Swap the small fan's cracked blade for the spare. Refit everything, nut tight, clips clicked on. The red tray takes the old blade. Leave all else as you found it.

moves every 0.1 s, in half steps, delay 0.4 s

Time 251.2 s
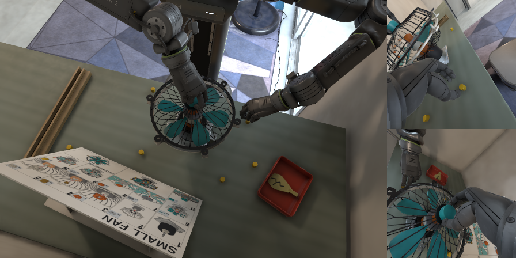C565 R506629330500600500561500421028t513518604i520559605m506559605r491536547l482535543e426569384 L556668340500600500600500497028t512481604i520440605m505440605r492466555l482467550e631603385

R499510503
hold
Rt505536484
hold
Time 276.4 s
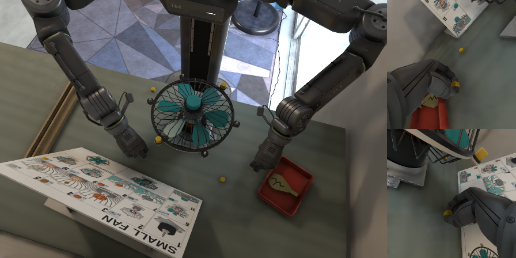C565 R466668310500600500570500428007t513528604i520549606m505547605r492534548l482533544e408603386 L556670302500600500549500587008t513473605i520451605m505454606r492466548l482466544e621600369

R515396555500544500500e491410536 L456390548502496499500t500484495i499507498r499499499
R524424582501568502500e494402543 L452406552502496499500t500485495m499509495
R531454601502584499500e502412537 L448434558502496499500
R532478602502588499500t500514495i498490496r499501499e513430523 L449462556500496500500
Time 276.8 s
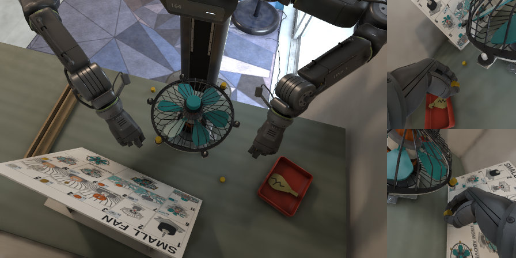C565 R466647312500600500566500425007t513528604i520549606m505547605r492535548l482534543e407591390 L550652308500600499547500588008t513473604i520451605m506454605r492465548l482465543e623596371

R531496596499584498500e523446507 L458486547500496500500
R525506579499570498500 L471498532
R519510562498554501500
R511510541500536500500
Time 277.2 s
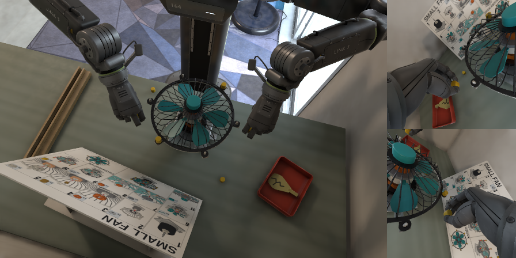C565 R470635325499600500534500406007t513528604i520549606m505547605r492535547l482535542e406576396 L542638317501600500545500589007t513472604i521451605m505454605r491464547l482465543e621591370

hold
hold
R500502504
R500500504
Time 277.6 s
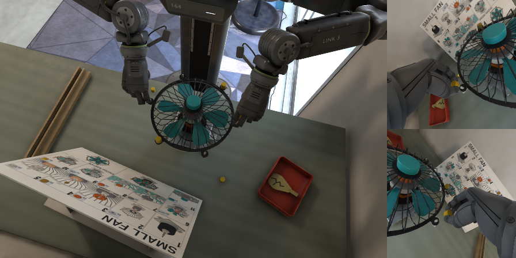C565 R474636337500600499499499400007t512528604i520548605m505547605r491536547l482535542e409572396 L538637321501600500544500590007t513472604i521451605m505454605r491464547l482465543e619590368

L499498503
hold
hold
hold
